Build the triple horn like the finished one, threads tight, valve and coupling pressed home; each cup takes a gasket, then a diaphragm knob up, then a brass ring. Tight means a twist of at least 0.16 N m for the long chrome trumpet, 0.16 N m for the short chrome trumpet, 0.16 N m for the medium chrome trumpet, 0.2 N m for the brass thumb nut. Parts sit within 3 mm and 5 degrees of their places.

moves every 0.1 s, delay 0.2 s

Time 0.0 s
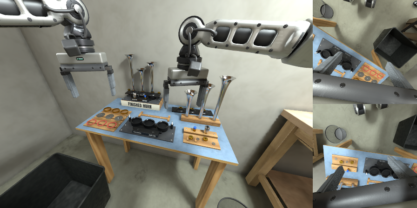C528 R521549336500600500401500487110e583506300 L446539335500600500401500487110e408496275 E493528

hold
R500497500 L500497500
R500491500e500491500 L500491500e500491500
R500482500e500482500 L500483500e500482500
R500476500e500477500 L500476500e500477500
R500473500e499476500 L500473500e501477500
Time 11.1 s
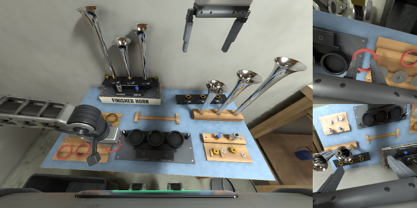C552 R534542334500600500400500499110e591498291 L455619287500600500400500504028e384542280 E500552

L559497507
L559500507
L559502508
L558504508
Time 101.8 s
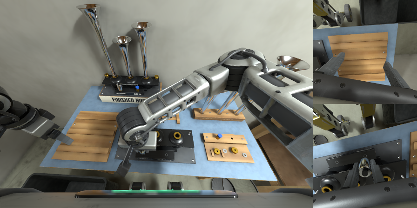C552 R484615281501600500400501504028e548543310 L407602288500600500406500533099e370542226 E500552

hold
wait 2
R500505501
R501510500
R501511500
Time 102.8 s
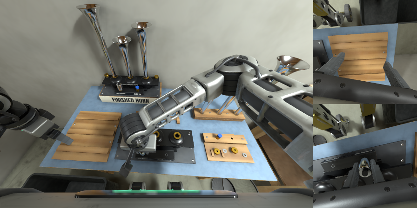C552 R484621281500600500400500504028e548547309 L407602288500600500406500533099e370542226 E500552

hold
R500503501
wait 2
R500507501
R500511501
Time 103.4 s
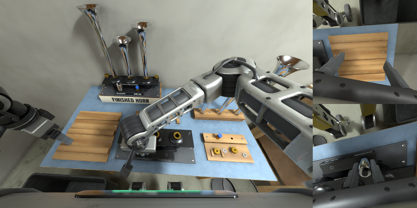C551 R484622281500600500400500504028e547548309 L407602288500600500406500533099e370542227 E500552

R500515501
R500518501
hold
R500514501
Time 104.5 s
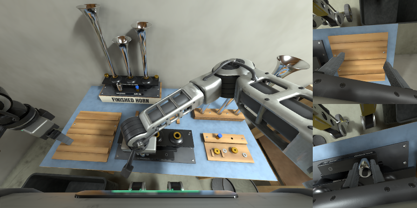C552 R484624280500600500400500504028e547548309 L407602288500600500406500533099e370542226 E500552

hold
R500499501500500500515
hold
hold
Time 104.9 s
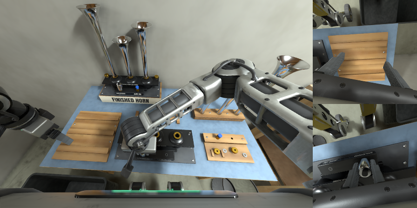C552 R484624281500600500400500504028e547548309 L407602288500600500406500533099e370542226 E500552

hold
R500498500
R500488500
R502477500
R510467502501500500497
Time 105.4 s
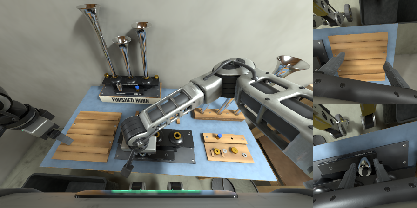C552 R484623281500600500400500504043e547548309 L407602288500600500406500533099e370542226 E500552

R521463504
R539473508500500499497
R554487511499500499494
R562497512
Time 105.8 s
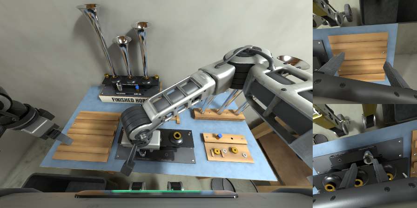C552 R488611282500600501400500504040e553540311 L407602288500600500406500533099e370542226 E500552

R562500512
R562502512
R562504513
R562506513e563491458
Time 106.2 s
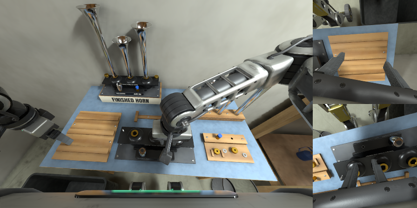C552 R513607287500600500400500504034e580535306 L407602288500600500406500533099e370542226 E500552

R562508512
R561508512
R561509512500501500497
R560509513
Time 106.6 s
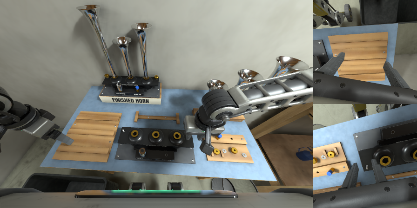C552 R539610292500600500400500504034e607533289 L407602288500600500406500533099e370542226 E500552

R557509512
R545507509
R532505506
R517503504
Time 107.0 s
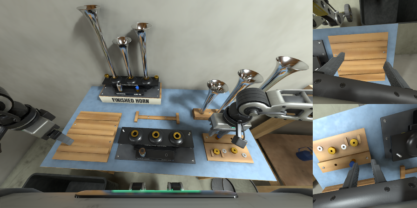C552 R564614298499600500400499505031e623534265 L407602288500600500406500533099e370542226 E500552

hold
R500500500
hold
hold
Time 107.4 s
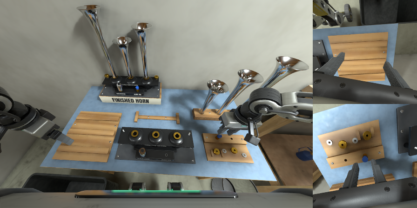C552 R573615299500600500400500505031e626534258 L407602288500600500406500533099e370542226 E500552

R500500500
R500506501
R500517501
R500525501e496502513
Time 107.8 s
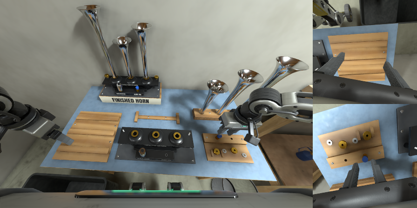C552 R573616299500600500400500505031e626534258 L407602288500600500406500533099e370542226 E500552

R500525500
R500521501
R500519500e497511505
R500513500
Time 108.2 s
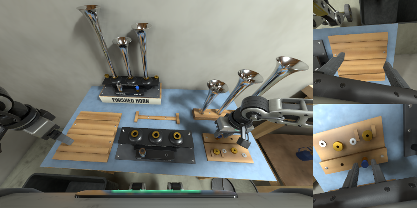C552 R573625300500600500400500505031e624535262 L407603288500600500406500533099e370542226 E500552

R500506500
hold
R500500500
hold
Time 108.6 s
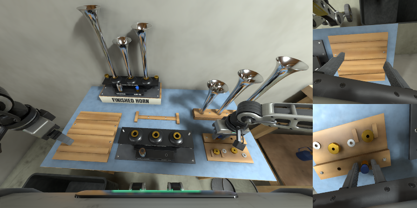C552 R573630300500600500400500505031e623538264 L407603288500600500406500533099e370542226 E500552

R500500500500500500469
hold
hold
hold
R500494500
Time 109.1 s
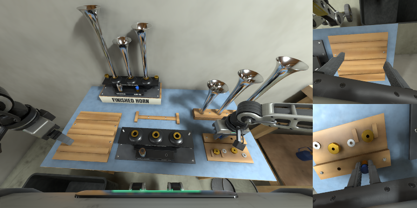C552 R573630300500600500400500505017e623538264 L407603288500600500406500533099e370542226 E500552

R500484500
R494473498
R483465494
R469466490
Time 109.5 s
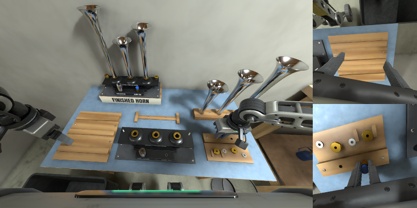C552 R572625300500600500400500505017e624537262 L407603288500600500406500533099e370542226 E500552

R456473486
R448480483500499500500
R445484482e471497551
R444488482e461498556
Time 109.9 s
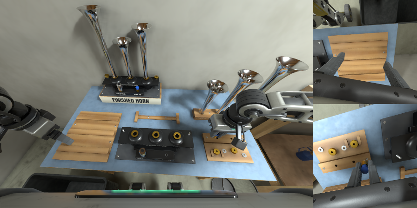C552 R558612295500600500400500505017e622535267 L407603288500600500406500533099e370542227 E500552

R444492483
R444498483
R444503483
R446511484
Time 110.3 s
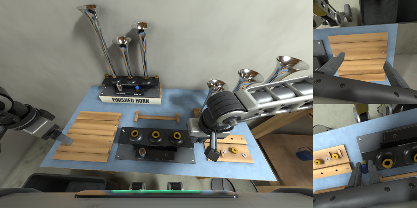C552 R534607287500600500400500504017e607535289 L407602288500600500406500533099e370542226 E500552

R450518485
R462523489
R479525494500500500500
R493520498
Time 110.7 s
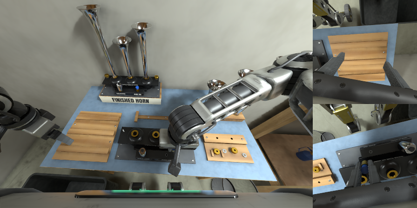C552 R512613280500600500400500504017e581543305 L407602288500600500406500533099e370542226 E500552

R499510500
R500502500
hold
hold
